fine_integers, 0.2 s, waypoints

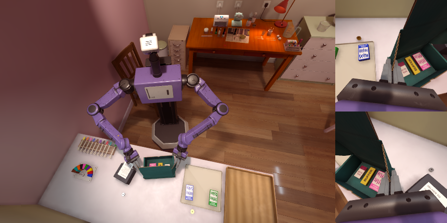R 613 -179 931, 65 39 -65, 55 -83 5, 6. L 606 89 933, 67 -35 -65, -50 -86 -6, 6. Base. Camera 830 133 2028, -52 -7 -85, 2 100 -10
61309,-17926,93134,-25713,-8038,-12014,632,60602,8915,93280,26086,-7449,12211,623,0,0,0

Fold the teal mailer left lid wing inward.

60677,-16902,92891,-26724,-5419,-12906,626,60093,7842,93037,27080,-4768,13016,582,3,0,5
